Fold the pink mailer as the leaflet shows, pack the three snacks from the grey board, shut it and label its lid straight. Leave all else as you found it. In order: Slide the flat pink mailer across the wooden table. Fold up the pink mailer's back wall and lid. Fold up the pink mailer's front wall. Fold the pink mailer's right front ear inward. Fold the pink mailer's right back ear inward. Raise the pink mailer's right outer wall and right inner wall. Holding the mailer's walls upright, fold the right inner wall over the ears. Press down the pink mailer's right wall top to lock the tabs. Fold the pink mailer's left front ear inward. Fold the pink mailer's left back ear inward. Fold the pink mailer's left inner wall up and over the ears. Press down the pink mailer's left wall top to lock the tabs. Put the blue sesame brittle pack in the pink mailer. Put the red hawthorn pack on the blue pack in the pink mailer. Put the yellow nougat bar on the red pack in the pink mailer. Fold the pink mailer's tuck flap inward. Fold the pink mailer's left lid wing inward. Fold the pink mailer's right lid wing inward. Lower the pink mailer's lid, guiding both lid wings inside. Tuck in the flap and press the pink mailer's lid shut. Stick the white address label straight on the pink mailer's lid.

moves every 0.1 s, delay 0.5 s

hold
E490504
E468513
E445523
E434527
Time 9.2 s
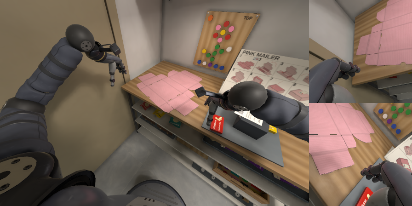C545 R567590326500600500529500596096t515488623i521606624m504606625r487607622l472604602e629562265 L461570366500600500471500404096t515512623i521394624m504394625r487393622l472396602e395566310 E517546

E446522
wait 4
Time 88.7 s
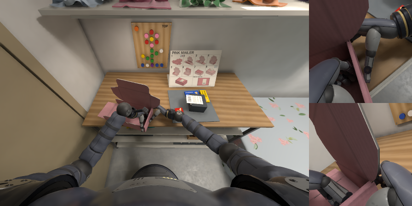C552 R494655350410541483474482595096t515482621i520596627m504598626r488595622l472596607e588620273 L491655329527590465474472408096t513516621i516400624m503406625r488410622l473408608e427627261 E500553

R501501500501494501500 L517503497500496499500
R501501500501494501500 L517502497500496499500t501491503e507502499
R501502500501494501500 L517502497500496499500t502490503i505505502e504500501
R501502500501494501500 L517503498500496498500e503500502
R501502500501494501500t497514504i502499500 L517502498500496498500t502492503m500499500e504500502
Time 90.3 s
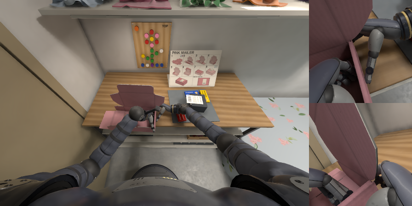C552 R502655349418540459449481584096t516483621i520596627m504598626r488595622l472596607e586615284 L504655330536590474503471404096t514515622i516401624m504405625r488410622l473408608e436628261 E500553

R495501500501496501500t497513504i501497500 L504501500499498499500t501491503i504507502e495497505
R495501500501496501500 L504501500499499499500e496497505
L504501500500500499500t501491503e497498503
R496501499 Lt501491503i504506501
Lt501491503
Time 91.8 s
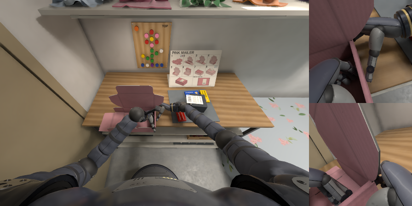C552 R501655349424546454443485581096t514484621i520598627m504598626r488596622l472596607e587612287 L504655329538589476507471405096t516514622i518400625m504401626r488404622l472404606e432628262 E500553

R519498500500500493500t500501501i500505499m500504500r500504500l499506497 L488476497t500501500i500498499
R523499500500500493500t500503501i500508498m500506499r500509499l499511494e520488500 L484464500
R526498500i501509497e519490498 L482458501
R526498500t501503501 L483461501
R526500499i501504498 L489475501
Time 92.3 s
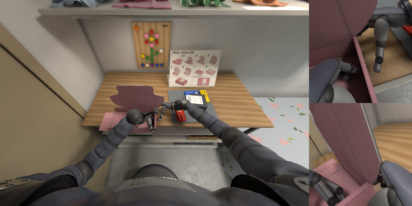C552 R506654349429554454441491581096t514482621i520597627m504602626r488600622l473596607e593608287 L501653325538589475506471404096t515510624i521398625m504395625r488395622l472397603e429627259 E500553

R526500499500500499500
R526499499500500494500i500504498
R523497500500500490500
R514498500500500492500
R505500500
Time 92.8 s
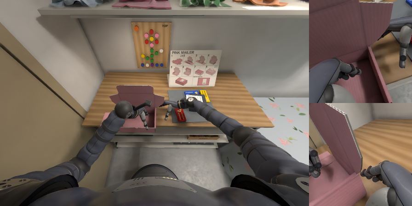C552 R518653349433559454441496581096t515485622i521603625m504608625r488608621l472605602e602604285 L493634325538589476506471404096t515511623i521400626m504395625r488395622l472397603e425624265 E500553

Rl500501499
hold
hold
Rl499503498
hold
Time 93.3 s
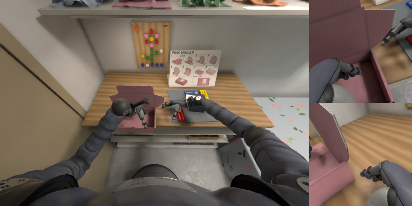C552 R529653349440565454441502581096t515485622i521603625m504608625r488608621l472605602e608600284 L492633325538589475506471404096t515511623i521400626m504395625r488395622l472397603e425624265 E500553

hold
hold
hold
hold
hold
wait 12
